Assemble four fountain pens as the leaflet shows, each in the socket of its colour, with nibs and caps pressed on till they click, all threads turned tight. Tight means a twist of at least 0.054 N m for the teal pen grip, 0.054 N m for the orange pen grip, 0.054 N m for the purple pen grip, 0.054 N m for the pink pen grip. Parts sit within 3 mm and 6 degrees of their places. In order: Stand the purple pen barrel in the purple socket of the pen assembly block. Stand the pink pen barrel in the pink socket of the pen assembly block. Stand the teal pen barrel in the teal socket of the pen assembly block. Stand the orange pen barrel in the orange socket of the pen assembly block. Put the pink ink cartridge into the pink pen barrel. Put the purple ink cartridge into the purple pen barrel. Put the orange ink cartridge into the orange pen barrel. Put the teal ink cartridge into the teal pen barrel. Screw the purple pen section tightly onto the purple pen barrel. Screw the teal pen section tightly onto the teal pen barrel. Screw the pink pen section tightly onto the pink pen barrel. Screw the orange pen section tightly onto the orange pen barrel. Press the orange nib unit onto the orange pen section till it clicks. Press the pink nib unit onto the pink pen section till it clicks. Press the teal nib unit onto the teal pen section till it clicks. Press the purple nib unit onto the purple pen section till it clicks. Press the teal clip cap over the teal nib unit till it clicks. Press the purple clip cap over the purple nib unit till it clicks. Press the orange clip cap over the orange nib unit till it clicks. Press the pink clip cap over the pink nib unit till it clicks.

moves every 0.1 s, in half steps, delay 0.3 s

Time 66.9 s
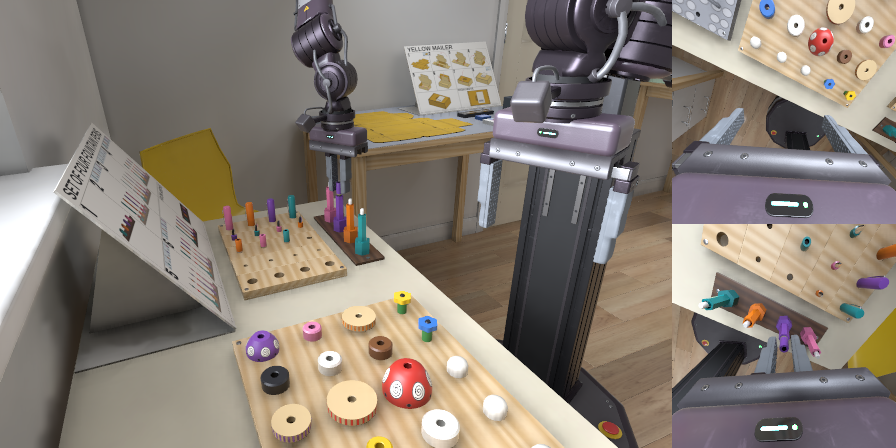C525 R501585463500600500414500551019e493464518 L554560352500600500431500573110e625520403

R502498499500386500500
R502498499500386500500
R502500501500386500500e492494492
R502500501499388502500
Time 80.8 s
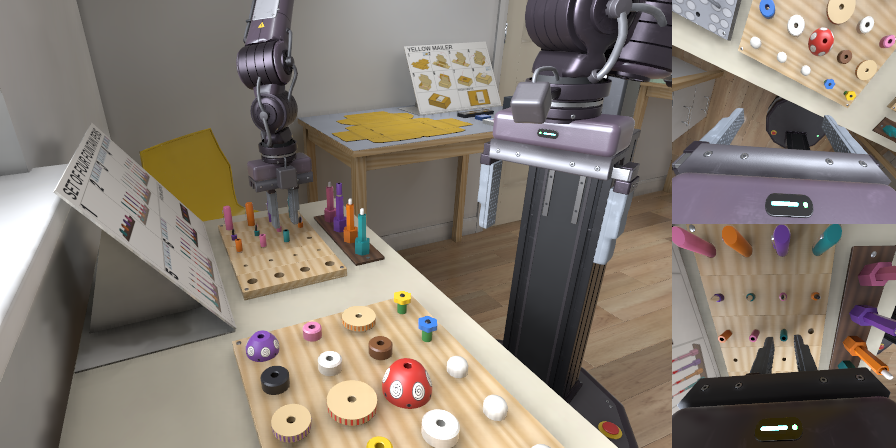C525 R474596445500600500585500553027e482466490 L554560352500600500431500573110e626520403

hold
hold
R502496501500500500473
hold
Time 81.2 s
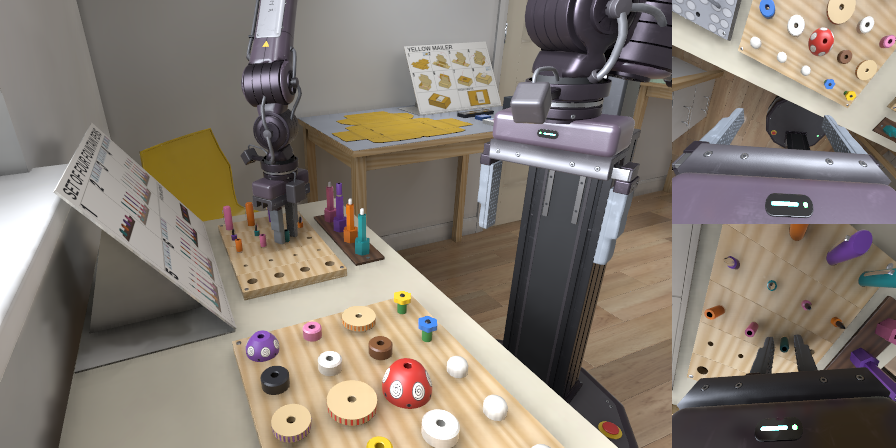C525 R474603445500600500557500582027e483469483 L554560352500600500431500573110e626520403

hold
hold
R502498501
hold
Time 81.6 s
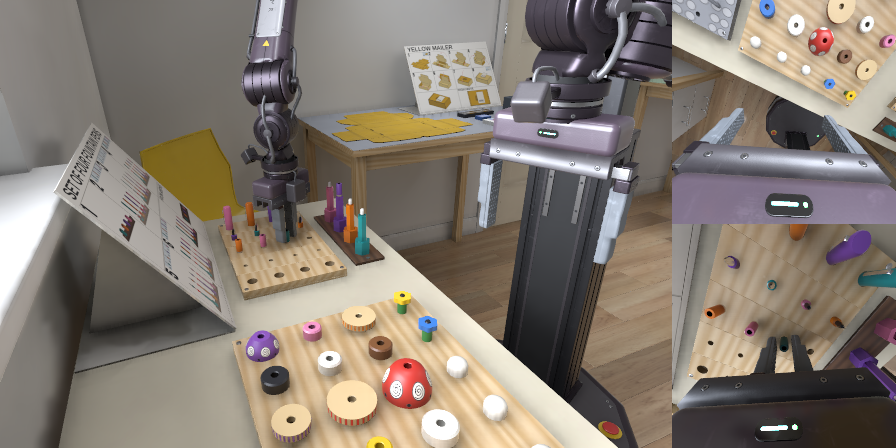C525 R474603445500600500557500582013e483468483 L554560352500600500431500573110e626520403

R502492501
R502454501
R509416498
R540412492e491448533
R574426487e496462524
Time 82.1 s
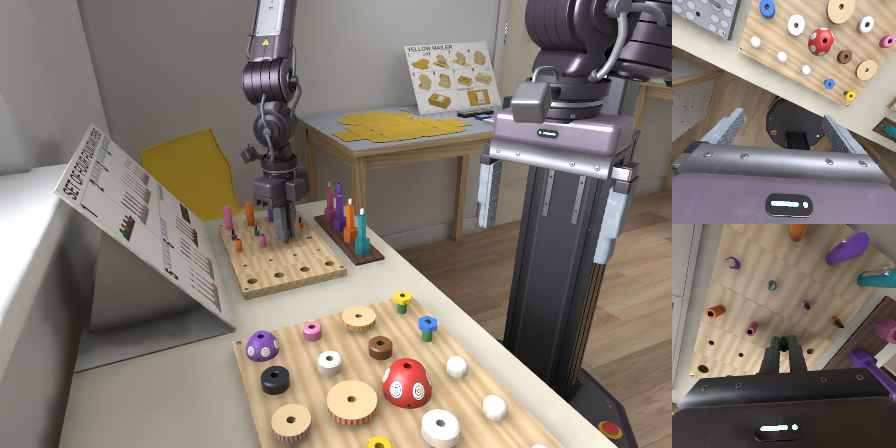C525 R474601445500600501557500582011e482468483 L554560352500600500431500573110e625520403

R592436484e500480523
R597444481e502496515
R600452478
R599462480
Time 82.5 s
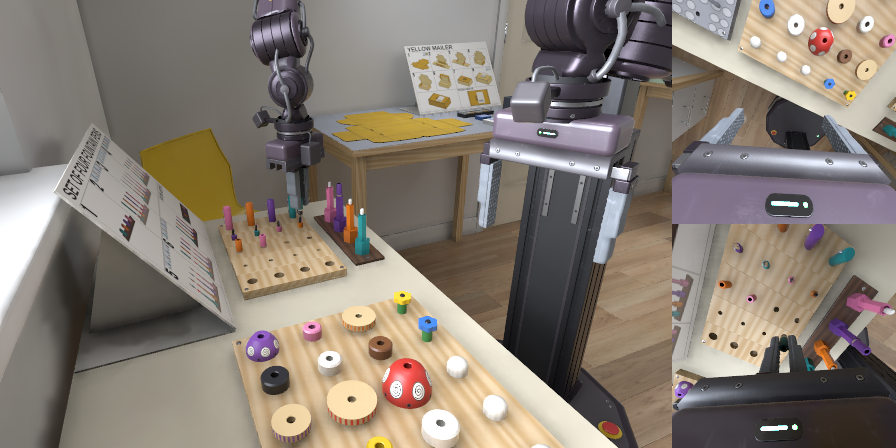C525 R485583443500600500557500582011e481457491 L554560352500600500431500573110e625520403

R584490482
R561516488
R535524495
R511522499
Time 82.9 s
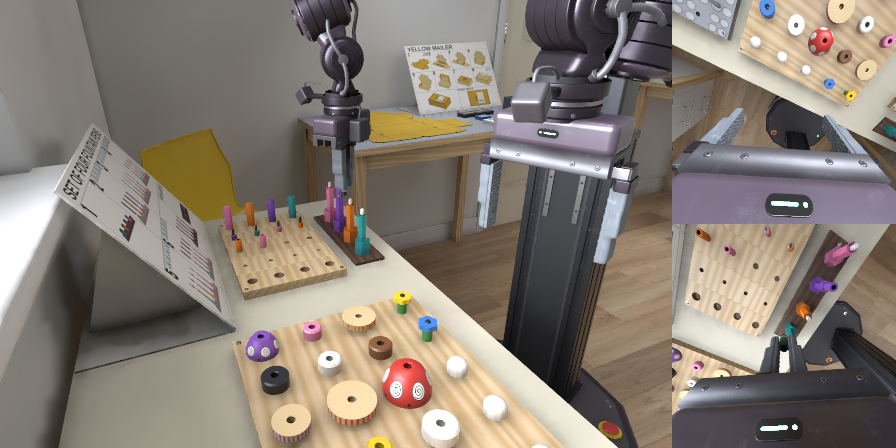C525 R506574438500600500557500582011e481457492 L554560352500600500431500573110e625520403

R502512501
hold
hold
hold
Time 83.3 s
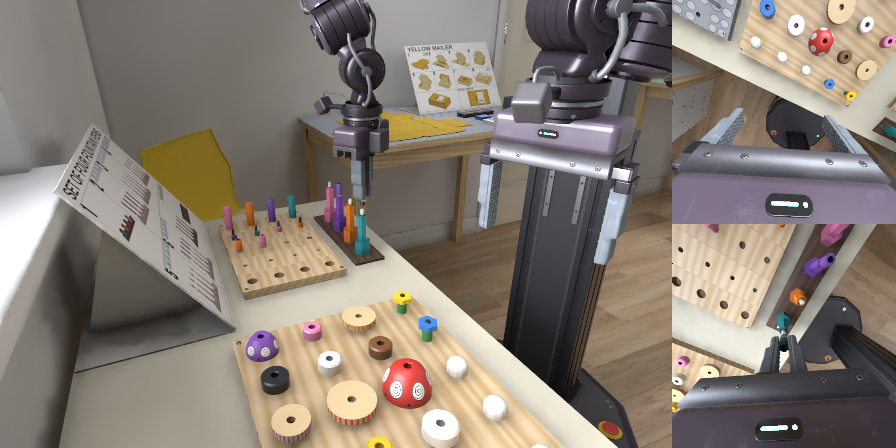C525 R511579437500600501557500582011e481461486 L554560352500600500431500573110e625520403

R502508501
R502520501
R502526501
R502526499
R502516501
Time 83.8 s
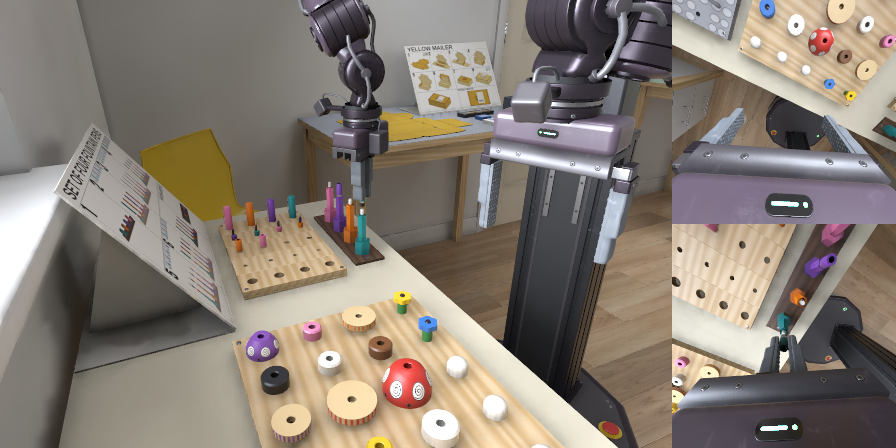C525 R511580437500600500557500582011e481462486 L554560352500600500431500573110e625520403

hold
hold
R502506501
R502506501500508500500
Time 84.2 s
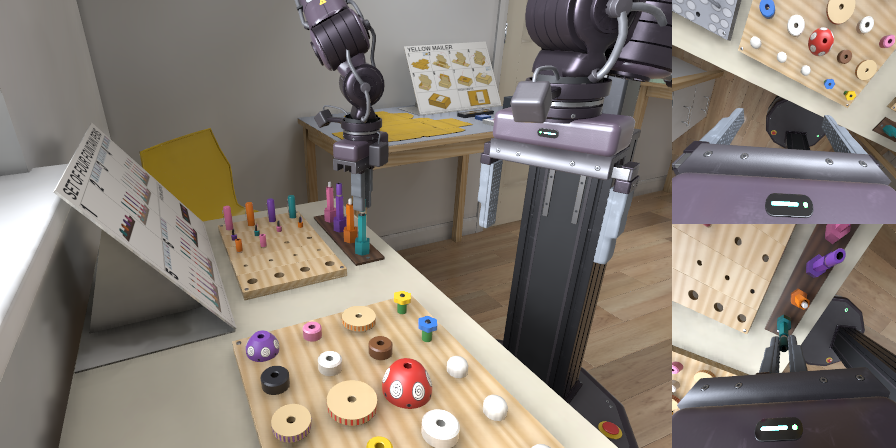C525 R511584437500600500557500582011e481464484 L554560352500600500431500573110e625520403

R502506501500548500500
R502506501500588500500
R502506501500606500500
R504506501500610500500
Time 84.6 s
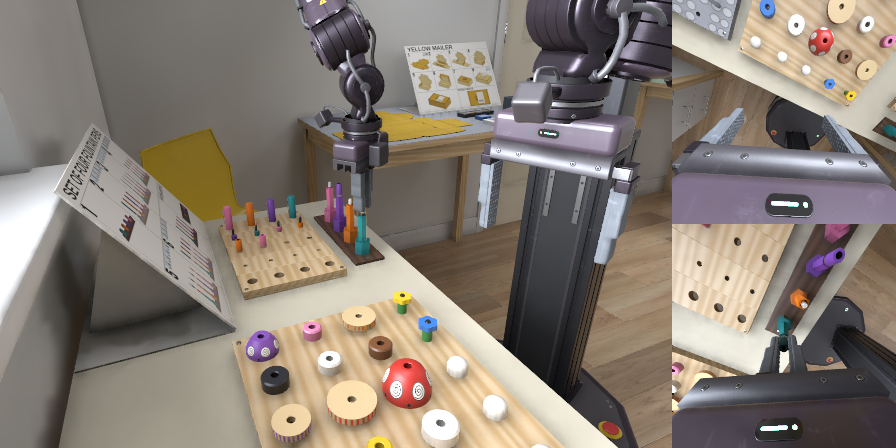C525 R511584437500600500559500581011e481465485 L554560352500600500431500573110e625520403

R504506501500612500500e508518517
R502506501500610500500
R502506501500610500500
R504506501500612500500
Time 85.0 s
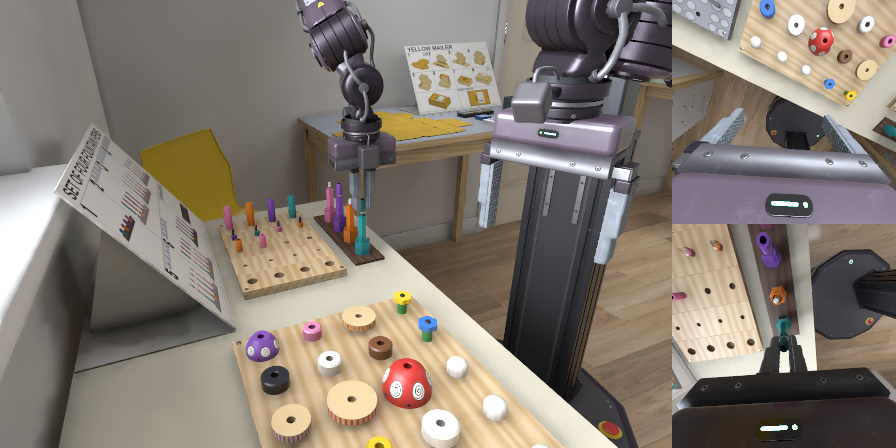C525 R511584437500600501598500519011e483469489 L554560352500600500431500573110e625520403

R504506501500610500500
R504504501498610499500e507510512
R504504501498612499500
R502504501500610500500
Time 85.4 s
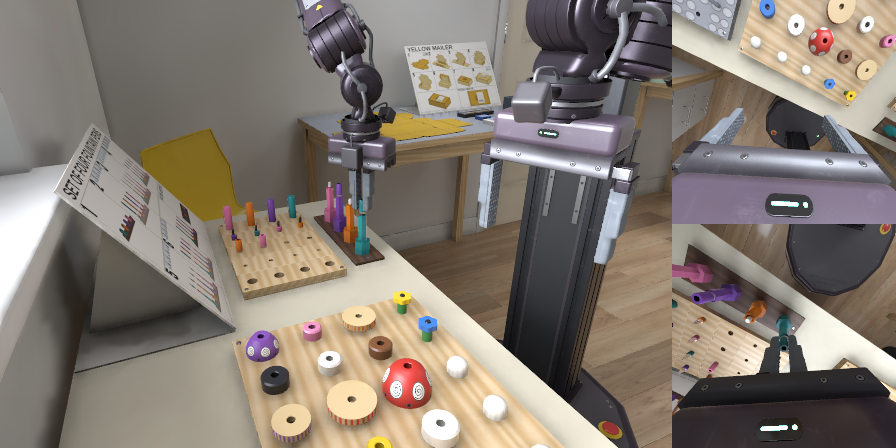C525 R511584437500600501580500439011e485472493 L554560352500600500431500573110e625520403

R502504501500610500500
R502504501500610500500
R504504501500610500500
R502504501498610499500
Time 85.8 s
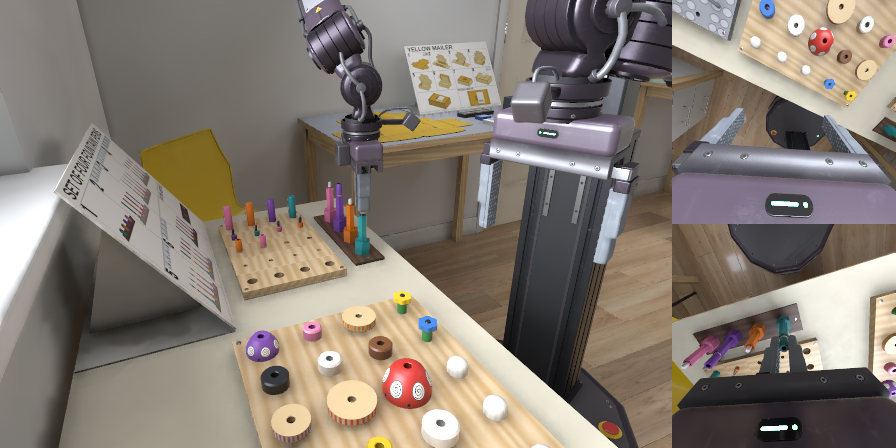C525 R511584437500600500508500400011e487475496 L554560352500600500431500573110e625520403

R502504501498612499500e508510508
R502504499500612500500
R502504499500610500500
R502504501500610500500
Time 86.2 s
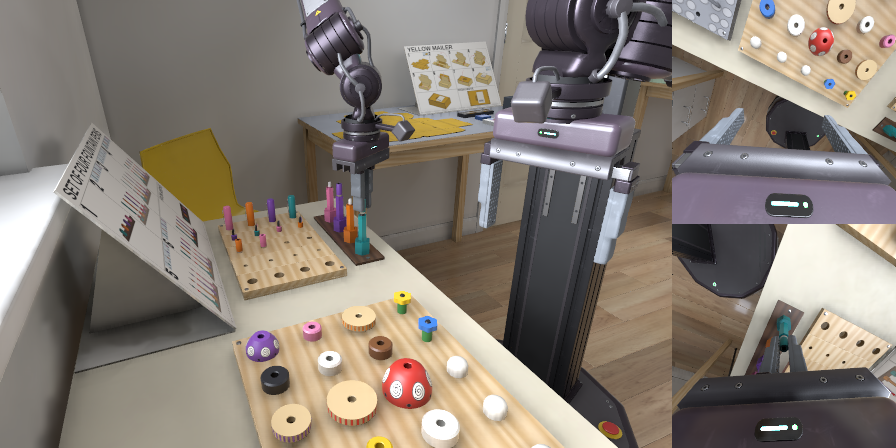C525 R511585437500600500431500427011e490478499 L554560352500600500431500573110e625520403

R502504501498610499500
R502504501498610499500
R502504499500610500500e509514505
R502504499500604500500
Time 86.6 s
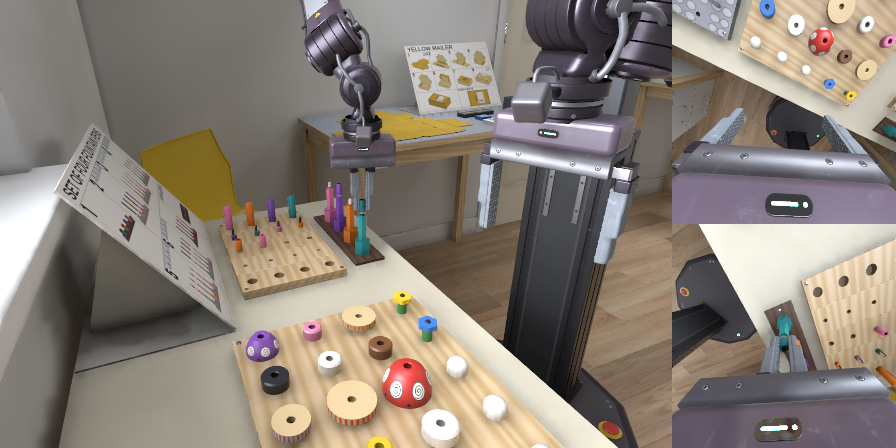C525 R511585437500600500400500503011e492481501 L554560352500600500431500573110e625520403

R502504501500564500500
R502504501500522500500
hold
hold
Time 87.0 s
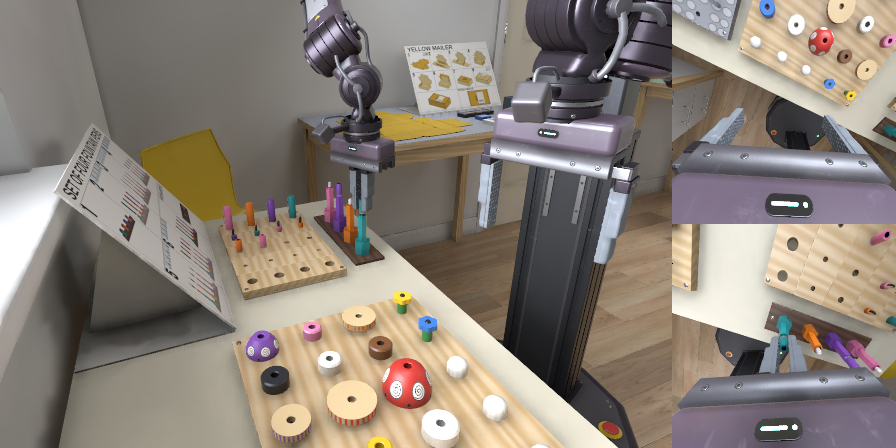C525 R511585437500600500434500575011e494484503 L554560352500600500431500573110e625520403

R502498501
hold
hold
hold
R502498499500500500510
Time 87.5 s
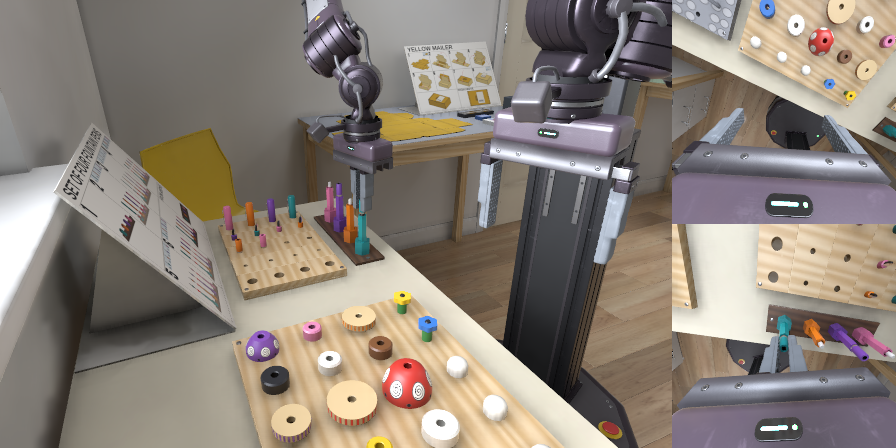C525 R511585437500600500441500581011e495484504 L554560352500600500431500573110e625520403

R502498501500500500508
hold
hold
R502500499500496500500
R502502499499462502500
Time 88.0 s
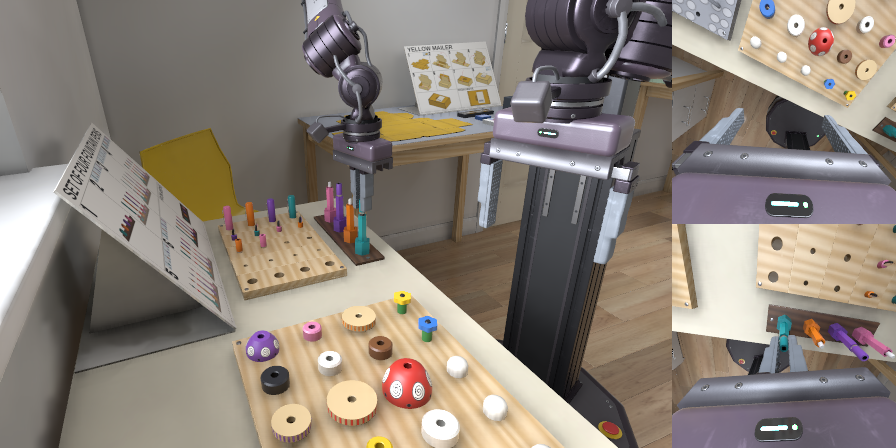C525 R511585437500600500441500581018e495484504 L554560352500600500431500573110e625520403

R502502499499416502500
R502502501500392500500
R502500501500388500500
R502498501500388500500e485484487
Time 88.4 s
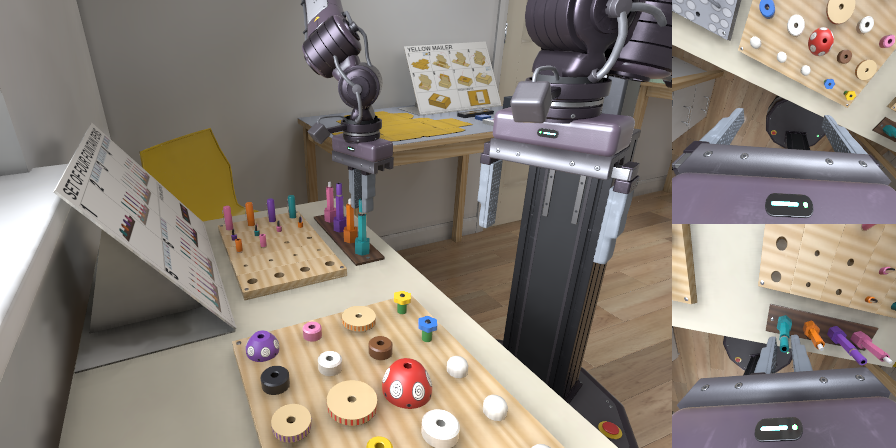C525 R511585437500600500432500573019e494484503 L554560352500600500431500573110e625520403

R502498501500388500500
R502498501500388500500
R504498501500386500500
R504498499500386500500
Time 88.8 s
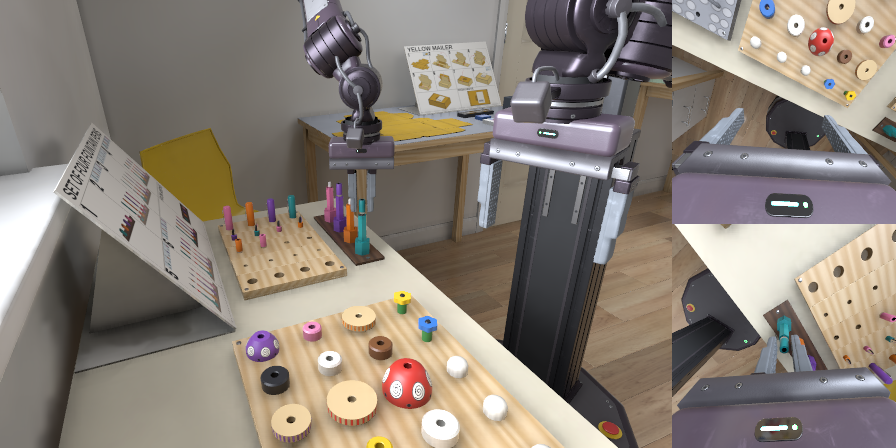C525 R511585437500600500400500497019e492481501 L554560352500600500431500573110e625520403

R504498499500388500500e486484482
R502500501500388500500
R500500500499386502500
R502498501500386500500
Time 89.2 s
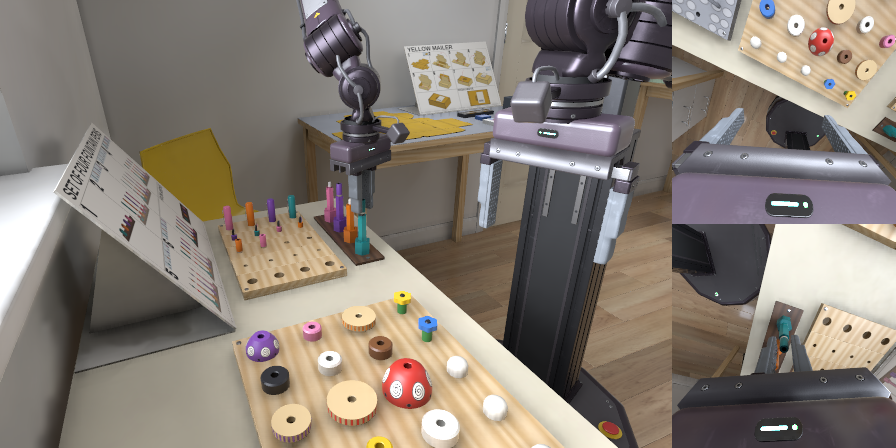C525 R511585437501600500438500422019e490479499 L554560352500600500431500573110e625520403

R502498501500388500500
R502498501500388500500e488484482
R504498501500388500500
R502498499500386500500
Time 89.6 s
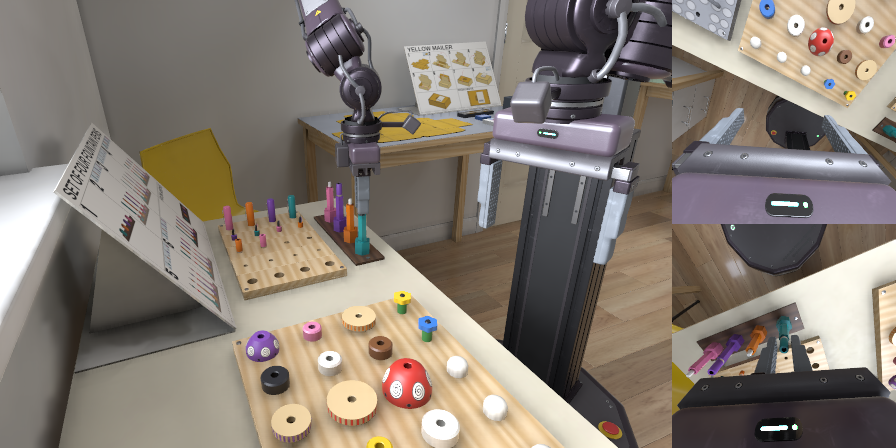C525 R511585437500600500520500402019e487475496 L554560352500600500431500573110e625520403

R502498501500386500500
R502498501500388500500e489482480
R502500501498388499500
R502498499500386500500
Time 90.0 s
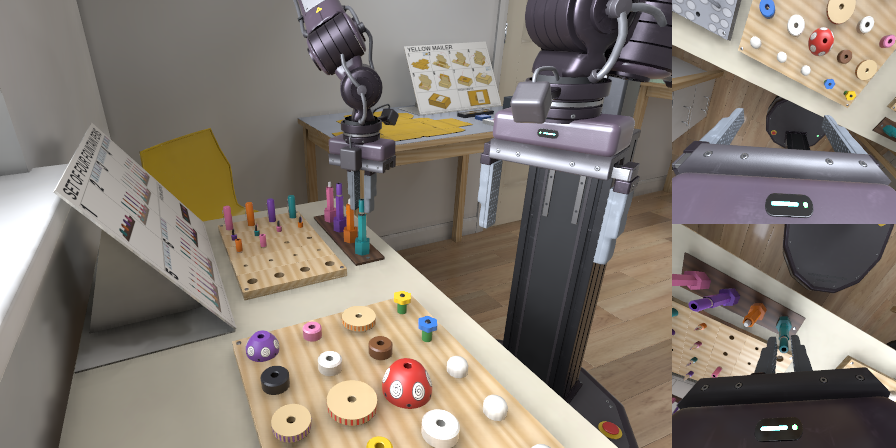C525 R511585437500600501588500452019e485472492 L554560352500600500431500573110e625520403

R502498499500390500481
R502498501500426500500
R502498501500472500500
hold
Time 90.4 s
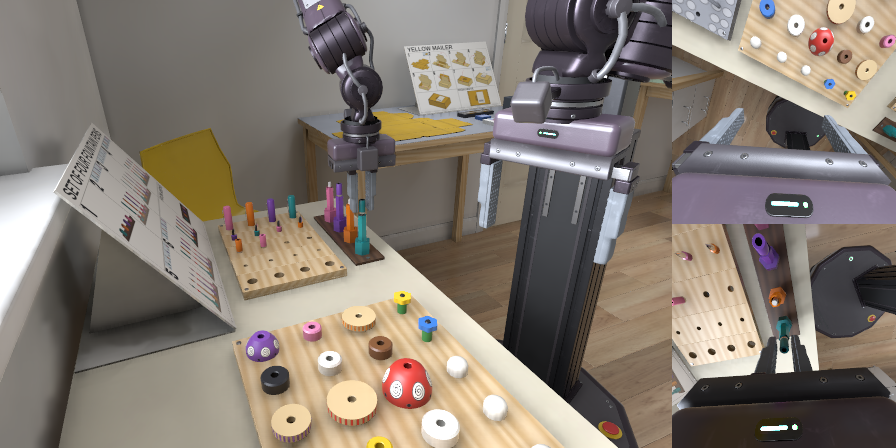C525 R511585437500600500593500537019e483468488 L554560352500600500431500573110e625520403

hold
hold
hold
hold
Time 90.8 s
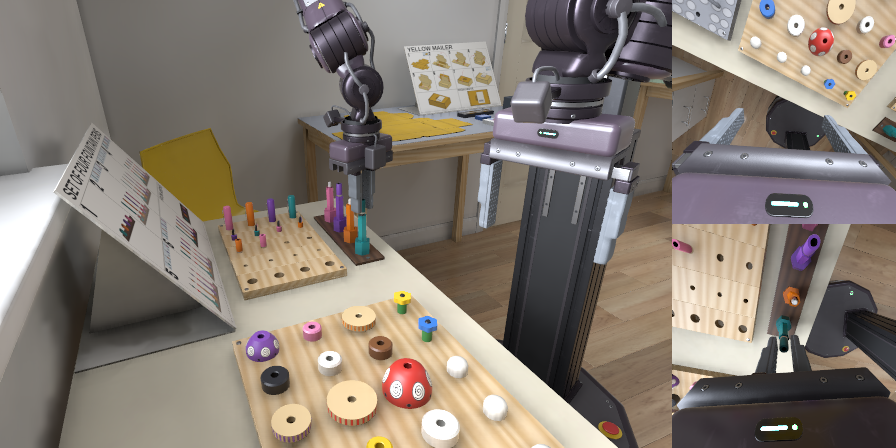C525 R511585437500600500576500565012e482467487 L554560352500600500431500573110e625520403

R502500501500546500500e501504502
R502500501500590500500
R504500501499604502500
R504500501499606502500
R502500501500606500500
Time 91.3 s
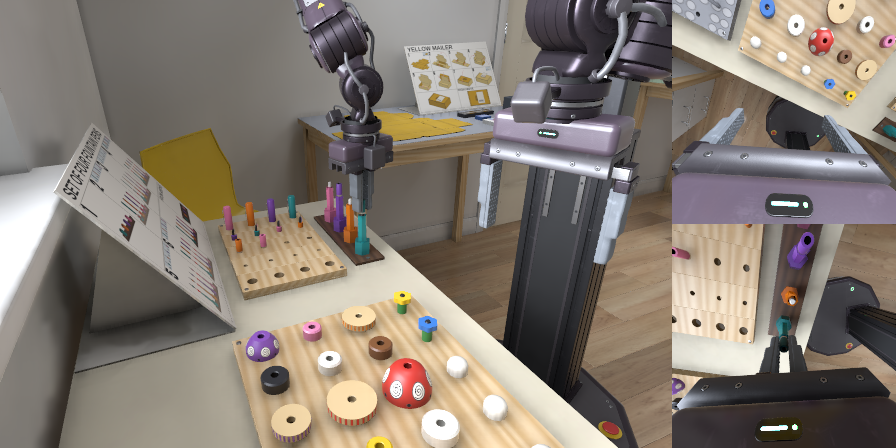C525 R511585437500600500585499553011e482467487 L554560352500600500431500573110e625520403

R502500501500606500500
R502500501500606500500e507512510
R504500501500606500500
R504500501500606500500
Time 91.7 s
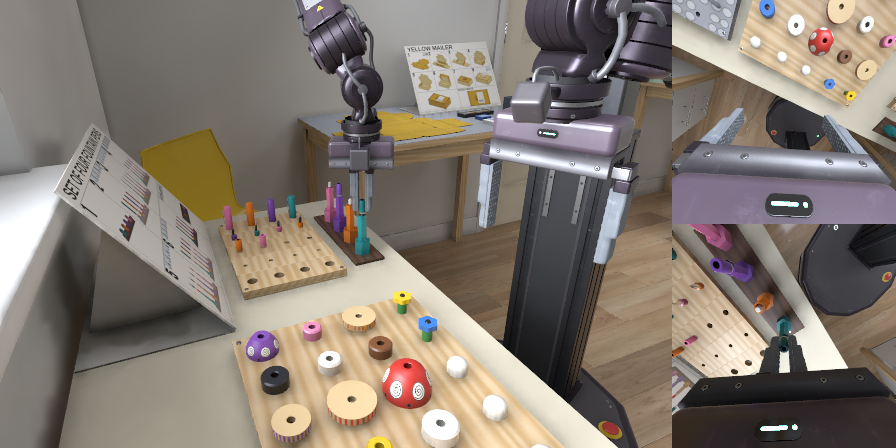C525 R511585437500600500597500475011e484471492 L554560352500600500431500573110e625520403

R504500501500606500500
R504500501500606500500
R504500501500606500500e507512506
R504500499500606500500
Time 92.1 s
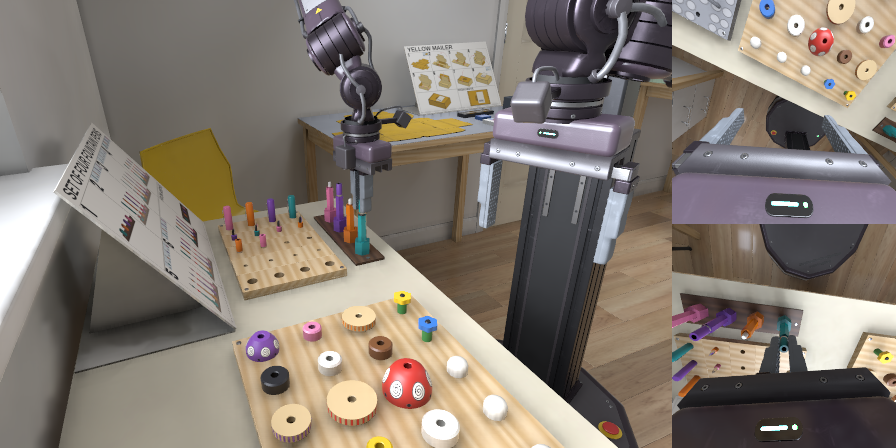C525 R511585437500600500548500412011e486474495 L554560352500600500431500573110e625520403

R502500499501606498500
R502500501501606498500
R504500501500608500500
R504500499500606500500
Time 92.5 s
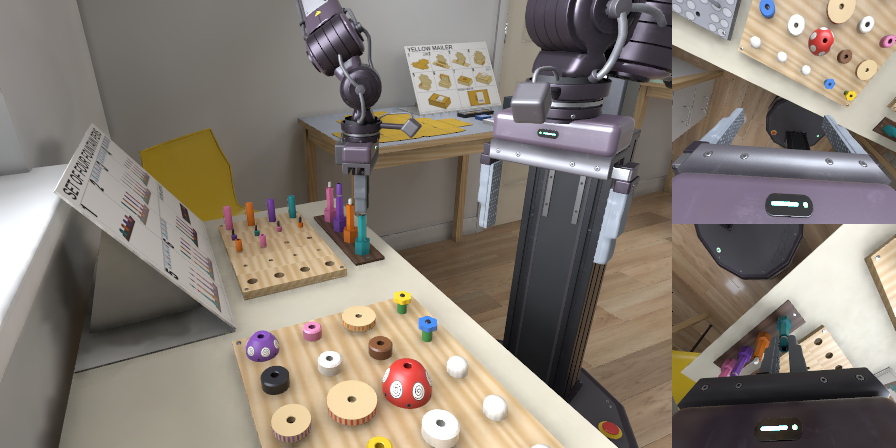C525 R511585437500600500469500405011e488477498 L554560352500600500431500573110e625520403

R502500499500606500500e507510504
R502500499500606500500
R502500499500606500500
R502500499500606500500
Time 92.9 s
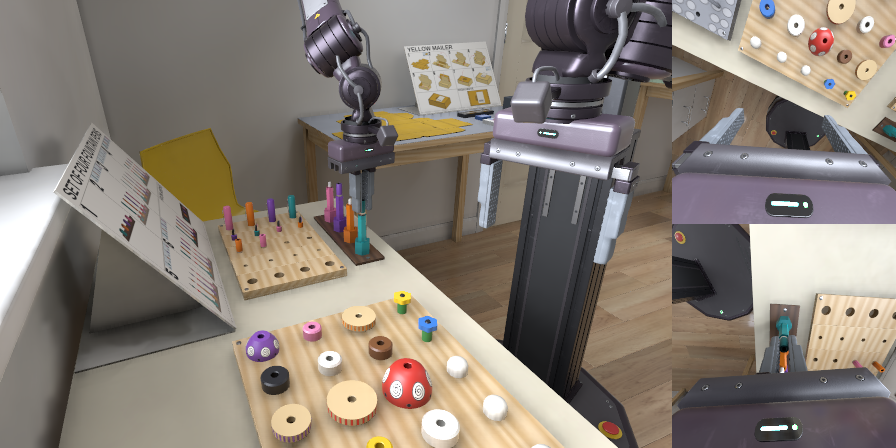C525 R511585437500600500409500458011e491480501 L554560352500600500431500573110e625520403

R502500499500606500500
R502500501500606500500e510512507
R502500501498600499510
R502500501500562500508
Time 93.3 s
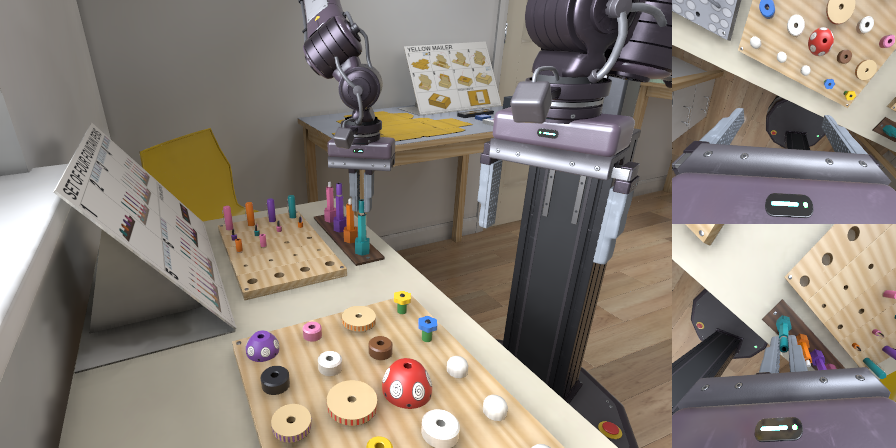C525 R511585437500600500407500538011e493483503 L554560352500600500431500573110e625520403

R502500501500520500500
hold
hold
hold
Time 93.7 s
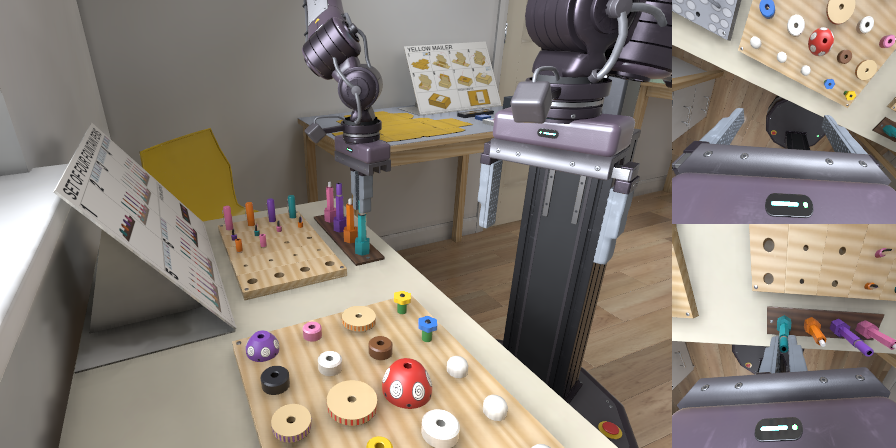C525 R511585437500600500451500587011e496485504 L554560352500600500431500573110e625520403

R502498499500492500500
R502498499500454500500
R502498501499414502500
R502498501499398502500e485484487
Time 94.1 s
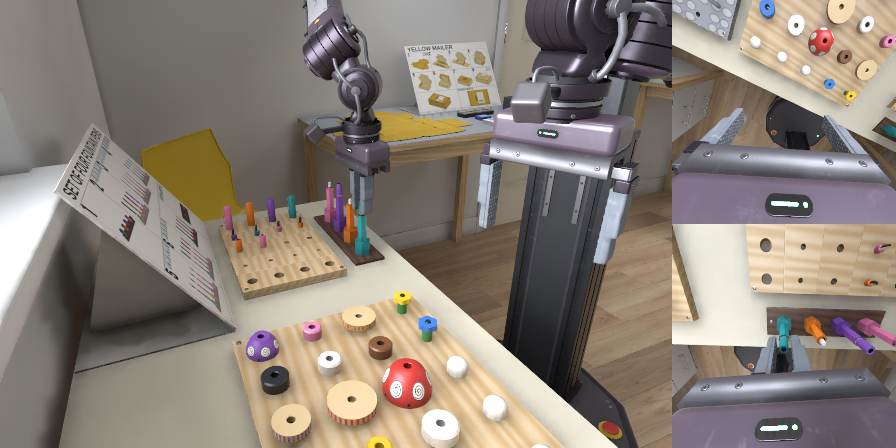C525 R511586437500600500452500588019e496485504 L554560352500600500431500573110e625520403

R502498499500394500500
R502498499500394500500
R504498501500394500500
R504498501500394500500
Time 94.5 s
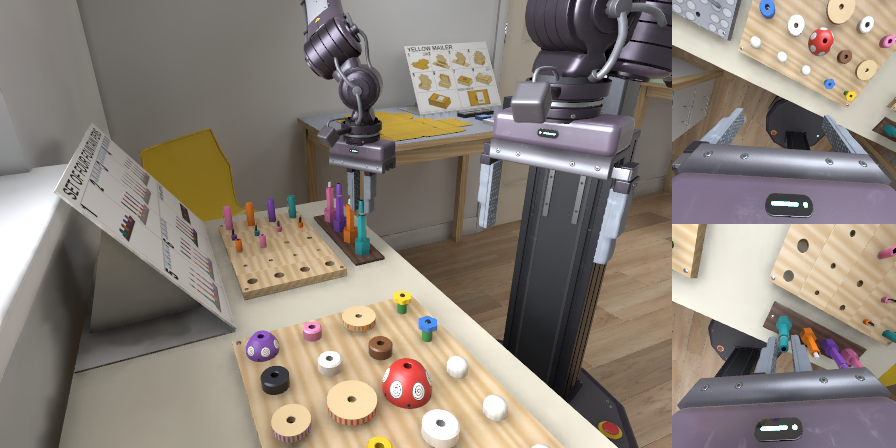C525 R511586437500600500414500550019e494483503 L554560352500600500431500573110e625520403

R502500501500394500500e488486484
R502498499500394500500
R502498499499394502500
R502500501499394502500
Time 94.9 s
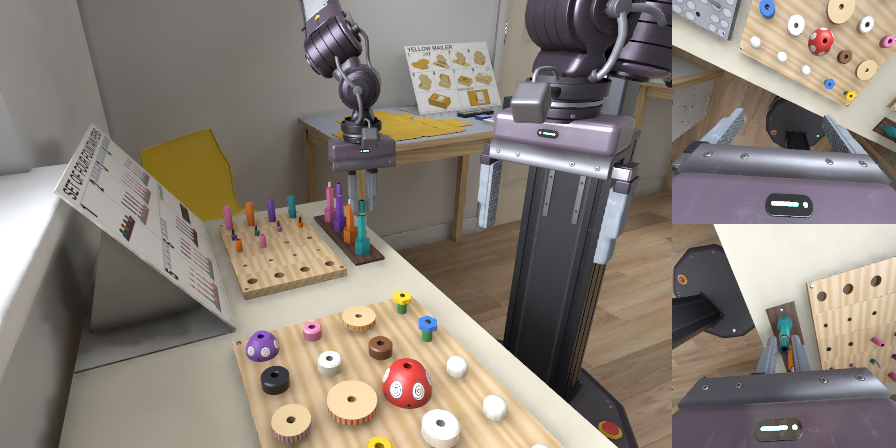C525 R511585437500600500404500471019e491481501 L554560352500600500431500573110e625520403

R502498501500394500500
R502498501500392500500e488486482
R502498501500392500500
R502498499500394500500
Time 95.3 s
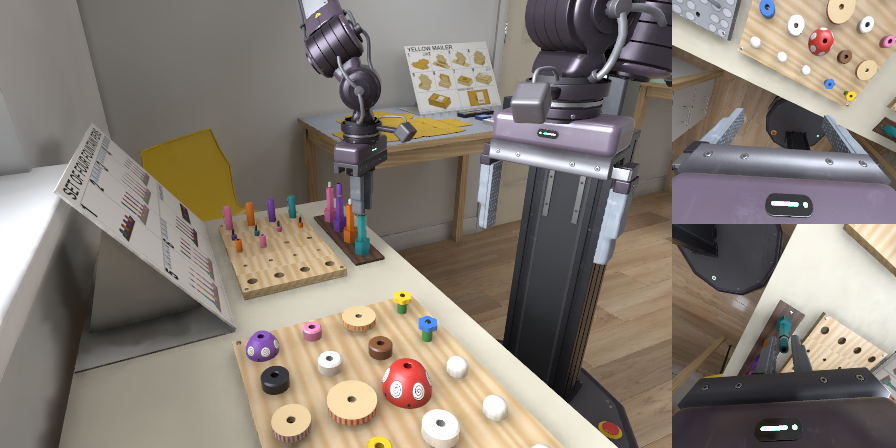C525 R511586437500600500456500410019e489478498 L554560352500600500431500573110e625520403

R504498501500394500500
R504498501500394500500
R502498499500394500500e489486480
R502498499500394500500
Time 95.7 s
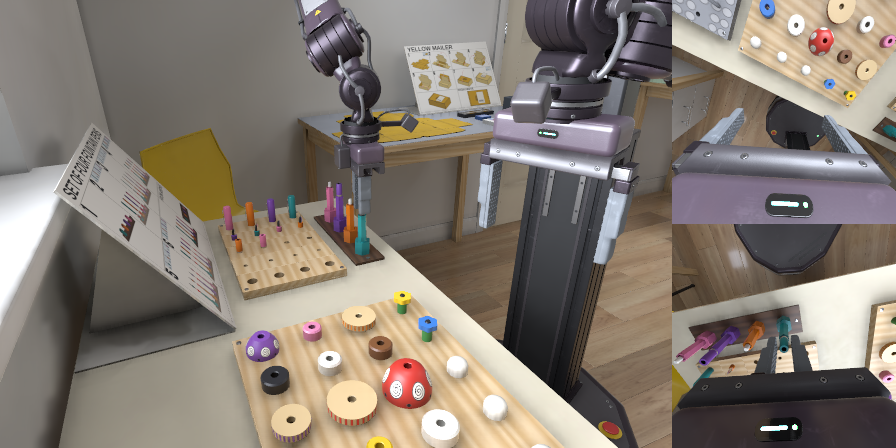C525 R511586437500600500536500407019e487475495 L554560352500600500431500573110e625520403

R502498501500394500500
R502500501500394500500e491484481
R502500501498394499500
R502498501500394500500
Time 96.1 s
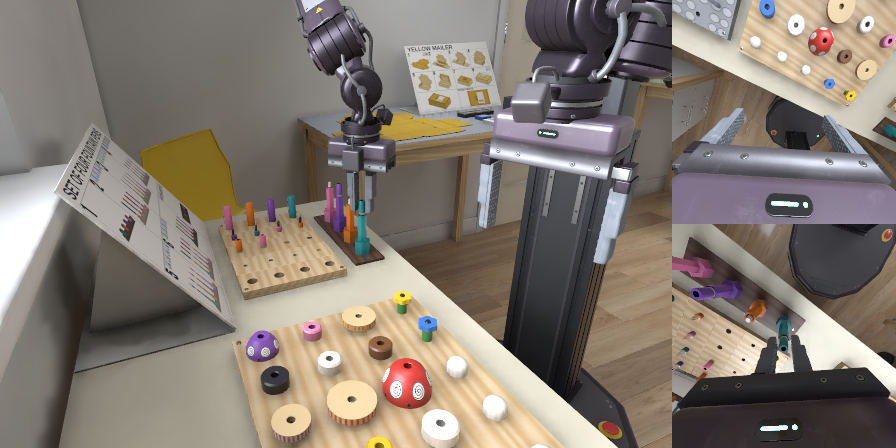C525 R511585437500600501593500463019e485472492 L554560352500600500431500573110e625520403

R504498501500402500481e492484477
R502498501500440500500
R502498501500480500500
hold
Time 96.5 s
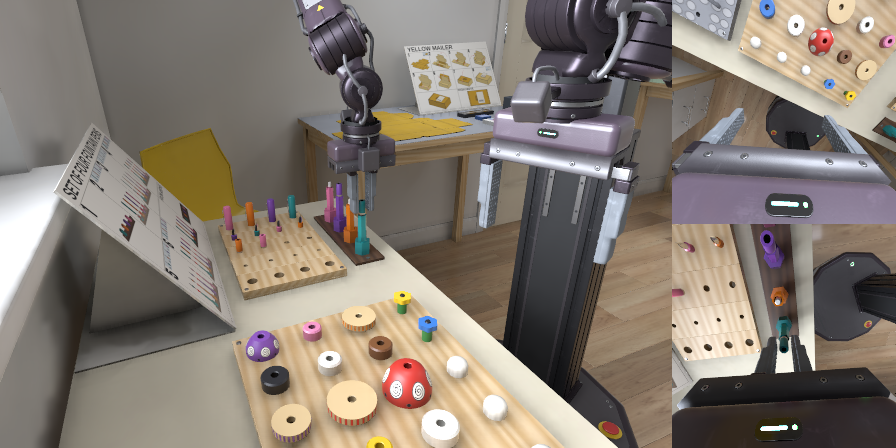C525 R511586437500600500591500542019e483468488 L554560352500600500431500573110e625520403

hold
hold
hold
hold
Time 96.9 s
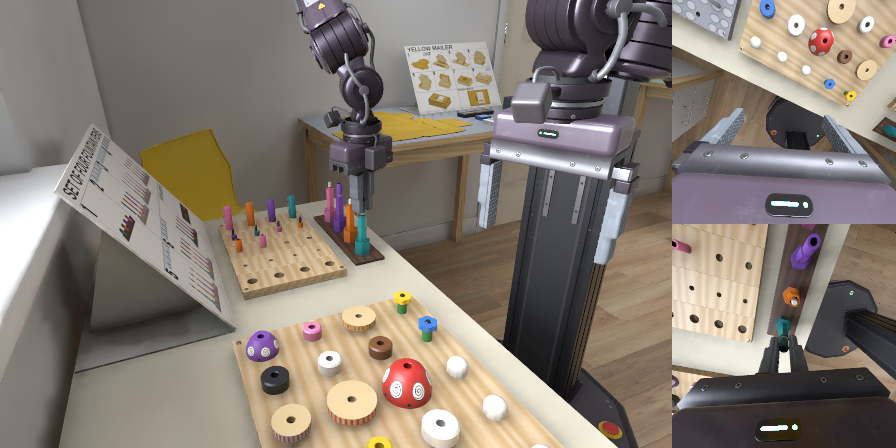C525 R511585437500600500576500565012e482467486 L554560352500600500431500573110e625520403

R502500499500544500500
R502500499500590500500
R502500501499606502500
R502500501499606502500
R502500501500606500500e507512512
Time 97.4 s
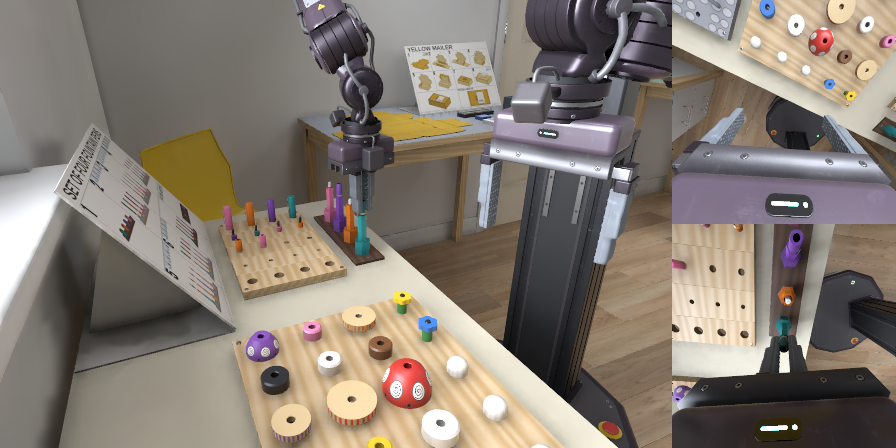C525 R511585437500600500589499545011e483467487 L554560352500600500431500573110e625520403

R502500501500606500500
R502500501500606500500
R504500501500606500500
R504500501500606500500
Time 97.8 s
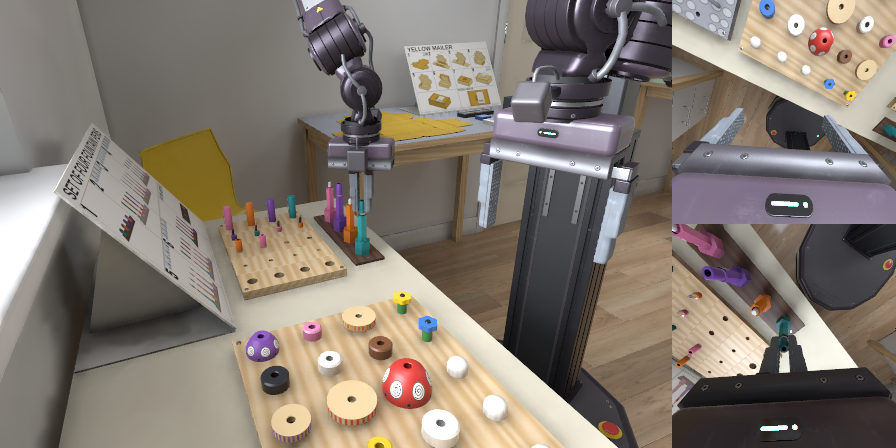C525 R511586437500600500594500465011e484471491 L554560352500600500431500573110e625520403

R504500501500606500500
R504500501502606501500e507514506
R504500501502606501500
R504500501500606500500
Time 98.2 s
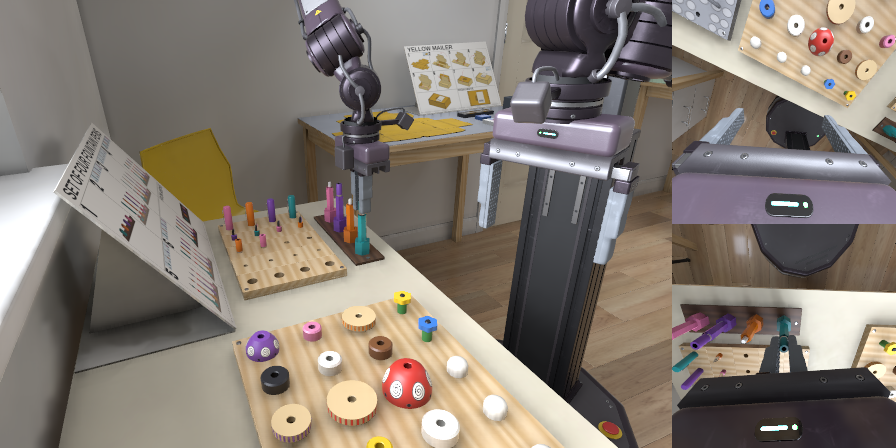C525 R511586437500600500539499408011e487474496 L554560352500600500431500573110e625520403

R504500501500606500500
R504500499501606498500e507510504
R504500499501608498500
R502500499500606500500
